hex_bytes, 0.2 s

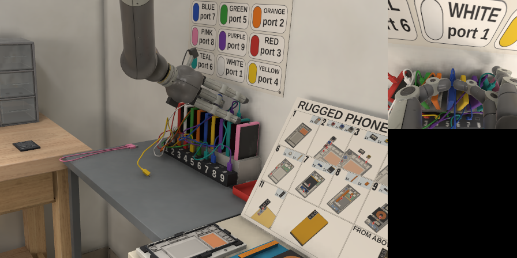R 72 287 1223, 72 49 49, 59 -5 -81, 4, tips 0 -15 159, 30 97 175, 0 12 161, -30 113 167. Base. Camera 473, 1 29 96, 100 -4 0

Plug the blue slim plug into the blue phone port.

7F0808806800800800FFF800800800800800800800800800800800800800800800
